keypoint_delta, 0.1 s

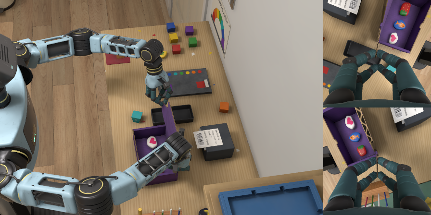R 86 1318 735, 5 96 28, 98 0 -18, 0, tips 19 -6 130, 19 7 130, -19 7 130, -19 -6 130. L 28 1327 1015, 16 95 -27, -86 0 -50, 0, tips 18 5 130, 19 -8 131, -19 -4 130, -19 6 130. Base. Camera 1492, 2 80 59, 100 -2 0

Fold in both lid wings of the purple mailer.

R490501502510499503508499496t500515492i500477486m500477486r500522487 L486501490510499501506500507t500485492i500524486m500523486r500478486 B500500500
